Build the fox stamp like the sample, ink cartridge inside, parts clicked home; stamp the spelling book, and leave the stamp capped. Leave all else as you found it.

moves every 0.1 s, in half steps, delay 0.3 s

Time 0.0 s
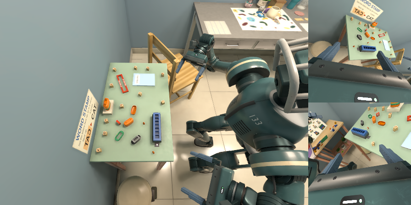C559 R553640373452548427427524564110e617676432 L537627259427552545530465589110e601651186

hold
R500494500 L500494500
R500482500e500482500 L500480500e500480500
R500464500e500464500 L500464500e500466500
R500452500e498452502 L500452500e500452500
R500448500e496450504 L500450500e500446496
R500452500e498452504 L500452500e500448498
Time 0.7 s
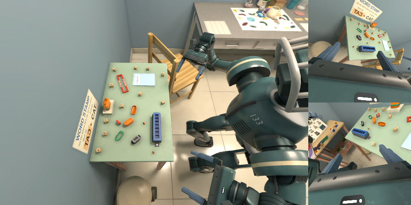C559 R553637373452548427427524564110e617674433 L537624259427552545530465589110e601649186

R500460500e500458500 L500460500e500458500
R500472500e506470492 L500472500e500476504
Re506486492 Le502492508
R500498500 L500498500
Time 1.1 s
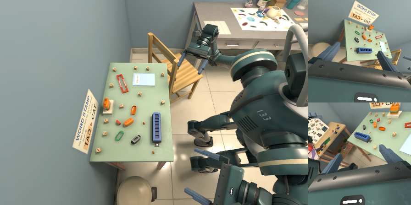C559 R553625373452548427427524564110e616661433 L537613259427552545530465589110e601636185

hold
hold
hold
B502500500
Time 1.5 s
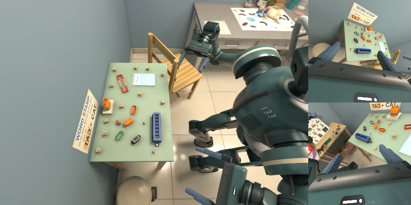C559 R553624373452548427427524564110e617660432 L537611259427552545530465589110e602635186

B511500500
B526501500
B540502500
B544502500
B538502500
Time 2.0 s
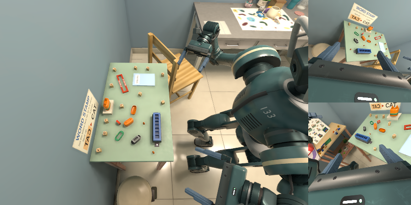C559 R551623373452548427427524564110e612660433 L535611259427551545530465589110e597635186

B522501500
hold
hold
hold
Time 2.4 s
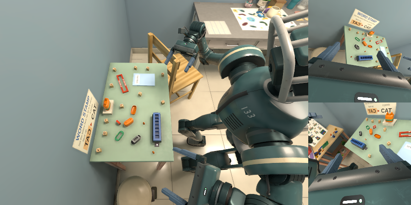C559 R533624373452548427427524564110e596660433 L517612259427552545530465589110e581635186

hold
hold
hold
hold
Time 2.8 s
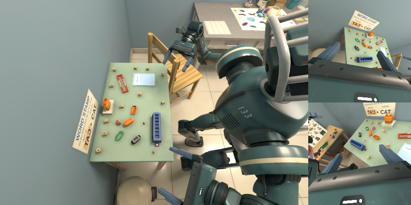C559 R533624373452548427427524564110e597660433 L517611259427552545530465589110e582635186

L496498500
L490492498504496504500
L478484496508494508500
L468476497514492512500e502500500
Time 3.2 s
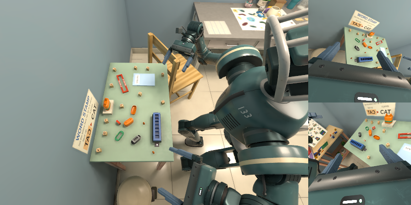C559 R533624373452548427427524564110e597660433 L517611259427552545530465589110e581635186

L456468493516488518500e504498498
L450460489519486524500e506498498
L444452487523486528500e502500500
L442446483525486531500e500500502
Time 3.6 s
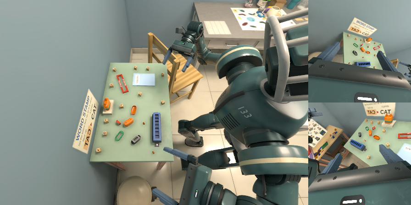C559 R533624373452548427427524564110e597660433 L511607258421543544528460587110e581635186

L444440481523488536500e500500502
L448438481521490540500e502500500
L452438483519494542500e502500500
L462442489513498544500e500500500
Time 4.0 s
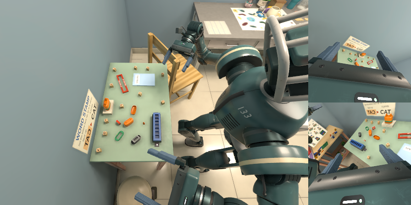C559 R533624373452548427427524564110e597660433 L498595255410514540529451582110e582634186

L472448497509504546500e502500500
L484460506503510546500e504502500
L494476518495518542500e504500500
L505496532487524538500e504500498
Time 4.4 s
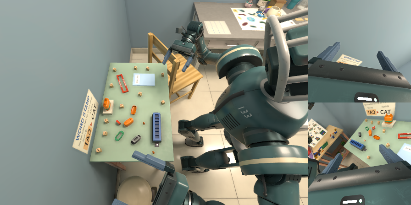C559 R533624373452548427427524564110e597660433 L489582252410481539543454577110e582634185

L513518544481528532500e502502500
L521540552475532527500e502498500
L525562555468536519500e504496498
L529584555462538511500e504496498
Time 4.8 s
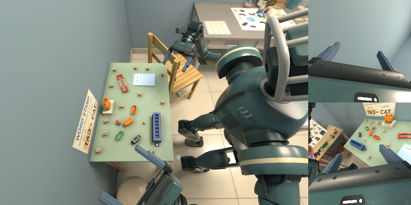C559 R533624373452548427427524564110e597660433 L490581258426461555566475571110e583634185

L531604551458538503500e504498498
L533616541458536497500e506496496
L535622529458534493500e504498498
L536622519460530489500e504496498
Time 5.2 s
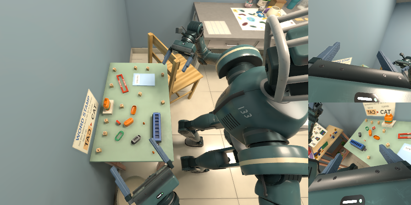C559 R533624373452548427427524564110e597660433 L494594268445470578582496557110e584633185

L536616509462526485500e504496498
L534604499464522485500e504496498
L530590493468520485500e500494498
L524574491474516487500e500496498
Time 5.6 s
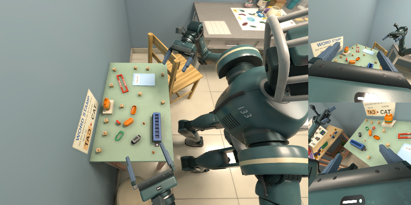C559 R533624373452548427427524564110e597660433 L503623274467502594594505533110e585633185

L518554492482510490500
L512534494488506494500
L506518496
hold
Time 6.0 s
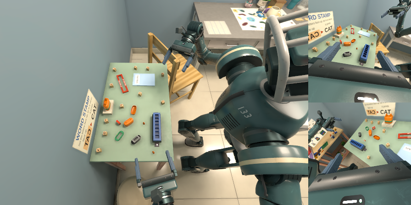C559 R533624373452548427427524564110e597660433 L507638273478522595598501522110e585633184

hold
hold
hold
R498500496 L500506500500500500460
R494500490502500500500 L502514500498500498460
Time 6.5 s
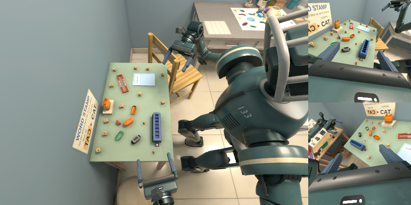C559 R533624373452548427427524564110e597660433 L508641272480526595598500520110e585632184

R483502472506500500500 L502530500498500498460
R475504457508500500500 L502540502500500500460
R467506443510500500500 L500536500500500500460
R463510435510500498500 L500522500
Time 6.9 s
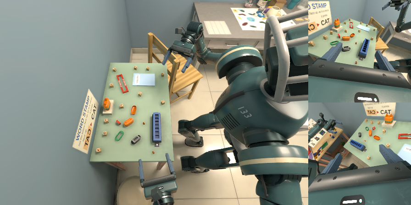C559 R532624371452549427427524564110e596659433 L509643272480527594598500520093e585632184

R460514429512500498500e424460502 L502510500
R458518429512500500460e411480478
R458524429512502500460
R458530429512502498460
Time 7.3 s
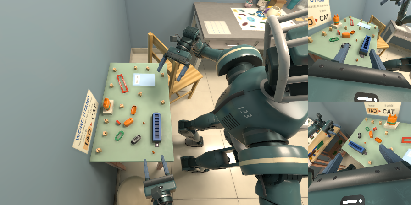C559 R524626357453556432427519566110e583648437 L509650273480527594598500521052e586635185

R458538429512500498460
R460544427512500498460
R460550429512502498460
R458554429512502500460
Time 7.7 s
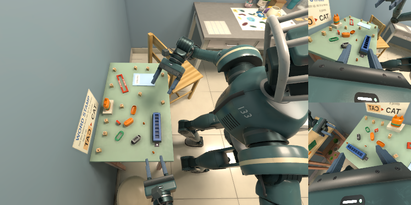C559 R516631344453562437428514568087e569647431 L509650273480527594598500521048e586635185

R460560431512502500500
R460564431512502498500
R460568429512502498500
R460570429512502498500
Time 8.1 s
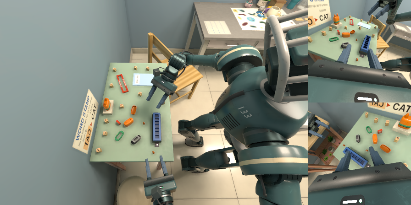C559 R506644327453568444429508570046e554651414 L509650272480527594598500521048e586635185

R460568433512502498500
R463564437512502498500
R471554447510502500500
R479540460506500500500
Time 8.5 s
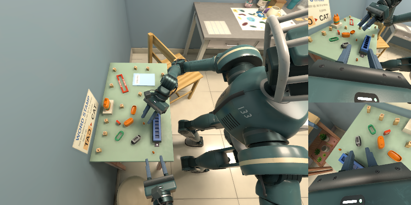C559 R499656314454573450430504571033e549654404 L509650272480527594598500521048e586635185

R487524476504500500500
R494512488
hold
hold
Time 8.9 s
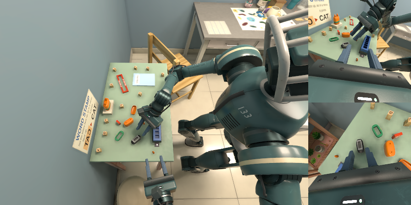C559 R493667304454577456430500572033e545656391 L509650272480527594598500521048e586635185

hold
R496504496
R490512492
R480524484
R474534479500502500500
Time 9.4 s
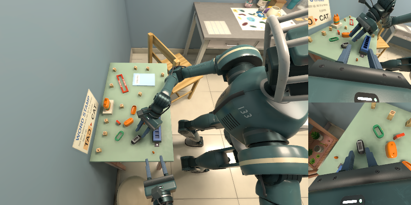C559 R492668303454577456431500572033e544656390 L509650272480527594598500521048e586635185

R476536479
R482530484498502500500
R488518492
R494508496
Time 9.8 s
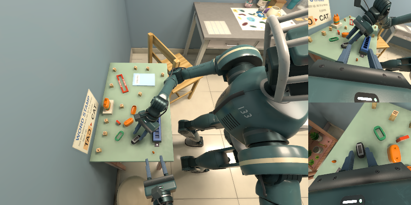C559 R488672300454577456431500572033e544657388 L509650272480527594598500521048e586635185

hold
hold
R502500500
hold
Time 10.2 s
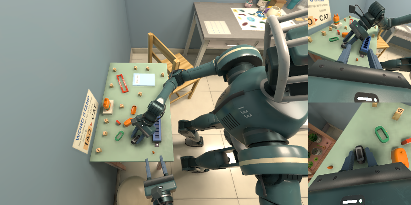C559 R485677298453577456432501573033e544658385 L509650272480527594598500521048e586635185

R500500500500500500467
hold
hold
R500500500
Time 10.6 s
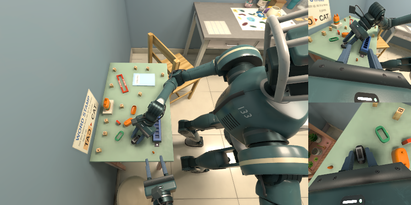C559 R486677298453577456432501573033e545658385 L509650272480527594598500521048e586635185

hold
hold
R500498502
R500488506500496500500
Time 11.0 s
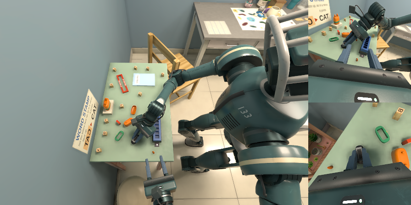C559 R486677298453577456432501573016e545658385 L509650272480527594598500521048e586635185

R502476516500492500500
R507468534500482500500
R509466554500474500500
R511474566500468498500
R514486572500464498500
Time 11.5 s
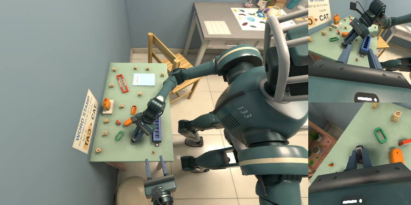C559 R486672301456577453427500568016e544656390 L509650272480527594598500521048e586635185

R514496572500462500500e525492563
R514500574500462500500
R514502574500464500500
R514502572500464500500
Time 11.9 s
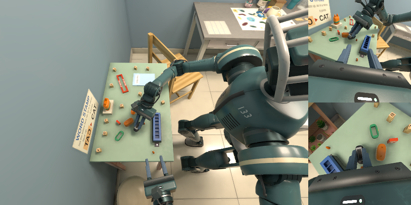C559 R489669314468577444414501550016e546653401 L509650272480527594598500521048e586635185

R513506564500468500500
R511510554500474498500
R507514534500482498500
R504514516500490500500
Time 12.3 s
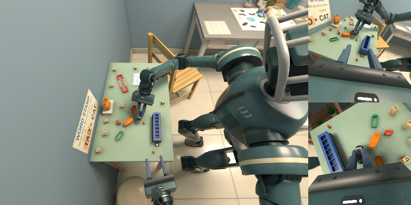C559 R492669331485576437403500523016e553650414 L509650272480527594598500521048e586635185

R502510506
hold
hold
hold
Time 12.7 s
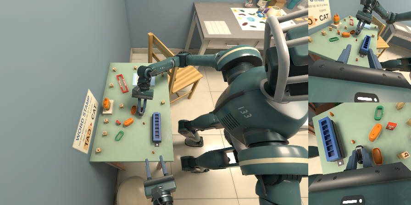C559 R493672336491576436401501514016e554650416 L509650272480527594598500521048e586635185

R494500502500500498500
R486500506498500496500
R468500513492498492500
R454500519488498488500
R452502519488498488500
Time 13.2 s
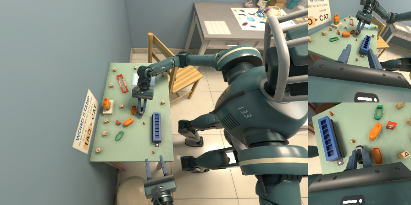C559 R492672336492576436401502514016e554650416 L509650272480527594598500521048e586635185

R458504519490500490500
R472504513494500492500
R486506506
R494504502
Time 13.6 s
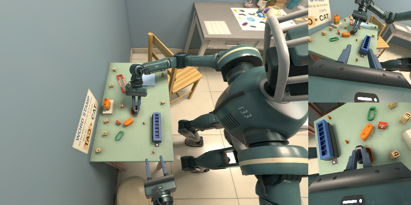C559 R484672339498572430401510512016e550649412 L509650272480527594598500521048e586635185

hold
R498502502
R496504506
hold
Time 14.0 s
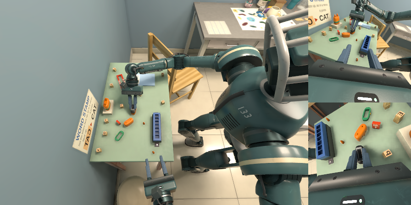C559 R480673341501570428402513512016e548648409 L509650272480527594598500521048e586635185

R500504500502500504500
R502504496508500510500
R504506496514500514500
R504506496514500516500
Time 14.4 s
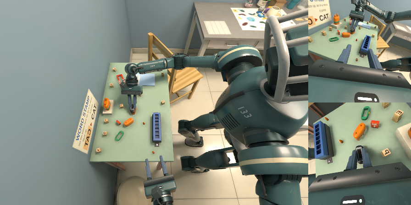C559 R480673342501570428402513512016e548648409 L509650272480527594598500521048e586635185

R504508498510500514500
R502508498
R502506500
hold
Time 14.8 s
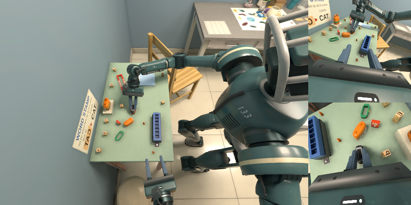C559 R480675341493576435401502513016e550648412 L509650272480527594598500521048e586635185

R500502500
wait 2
R500502500500500500510
R500502500500500500509
hold
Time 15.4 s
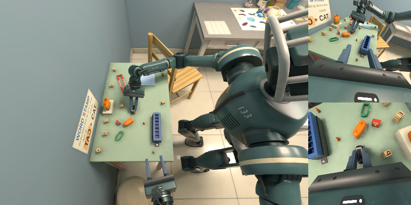C559 R481675341492576436401500513016e550649412 L509650272480527594598500521048e586635185

hold
R500498500
R500492500
R496484498502502500500
R492476494502508500500
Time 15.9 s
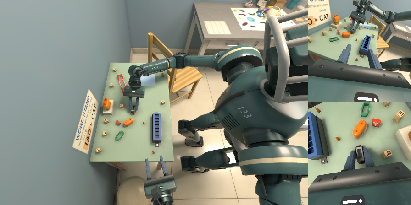C559 R481676341492576436401500513025e550649412 L509650272480527594598500521048e586635185

R484474484502516500512
R475474477502526500500
R467478471502532500500
R465480469502536500500
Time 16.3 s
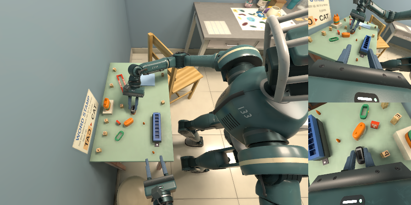C559 R479672340489577437401500517025e548647411 L509650272480527594598500521048e586635185

R465484469504538500500
R465488469504536500500
R467492473502534498500
R471496477502530498500
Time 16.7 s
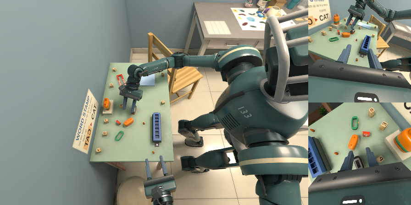C559 R473668334475578443408500540037e545645407 L509650272480527594598500521048e586635185

R480496482502522500500
R490500490502512500500
R496500496500506500500
R498500500
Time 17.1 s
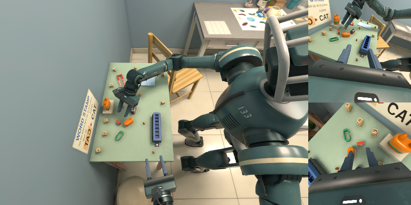C559 R466666328463580452420500561037e541643401 L509650272480527594598500521048e586635185

hold
hold
R494506492
R488512484
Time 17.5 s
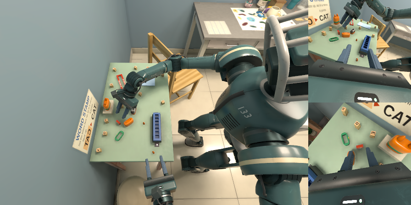C559 R465666327461580454423500564037e541643401 L509650272480527594598500521048e586635185

R479526474
R473536471
R479538476
R490532488500500500500
R498522498 L500500500
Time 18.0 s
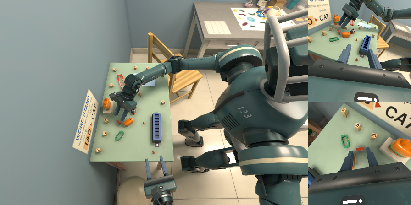C559 R462670323462580453423500564037e539644395 L509650272480527594598500521048e586635185

R500512500
hold
hold
hold
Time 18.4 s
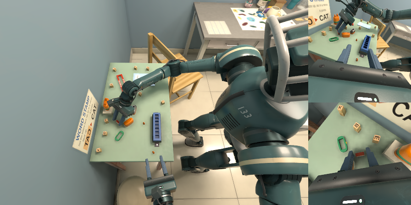C559 R460676321462580453423500564037e539645393 L509650272480527594598500521048e586635185

R500500500500500500463
hold
hold
hold
hold
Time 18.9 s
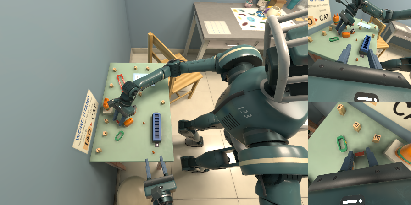C559 R460676321462580453423500564034e539646393 L509650272480527594598500521048e586635185

hold
R502496500500502500500
R502488500500506500500
R504478502500514500500e502502502
R508468504500524500500
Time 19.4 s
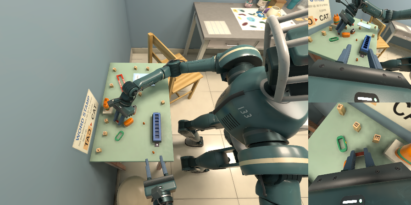C559 R460676321461580453423500564025e539646393 L509650272480527594598500521048e586635185

R514464506500534500500
R514464508500538500500
R514472508500538500500
R514478508500538500500
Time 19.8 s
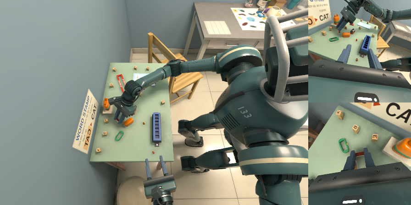C559 R462670322454580461435500576025e539646394 L509650272480527594598500521048e586635185

R516482508500540500500
R518488510500540500500
R518494510500540500500
R518498508500540498500
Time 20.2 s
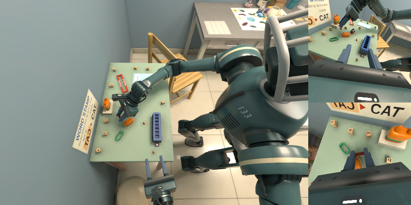C559 R465665324445580475460500591025e539645394 L509650272480527594598500521048e586635185

R518500508500538498500e494498482
R518500508500538500500e490482492
R516504508500536500500e486472496
R514510508500532500500e488476496
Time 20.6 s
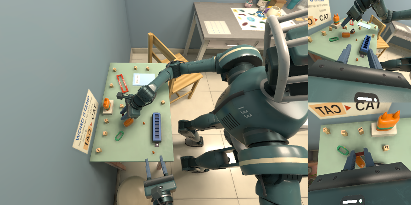C559 R469664326441580492488501599025e538646390 L509650272480527594598500521048e586635185

R512512506500524500500e490482494
R508508504500514500500e494486498
R504504502500506498500e496490500
Re498494502
